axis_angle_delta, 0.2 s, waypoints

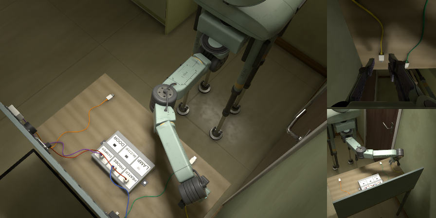R 702 296 67, -35 4 -94, -11 -99 0, 36. Camera 1004 316 1250, -35 -25 -90, -63 77 3

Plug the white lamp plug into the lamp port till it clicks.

position: -0.1 0.1 -1.3; rotation: -0.33 -0.94 -0.02 1.0; gripper: 3.0
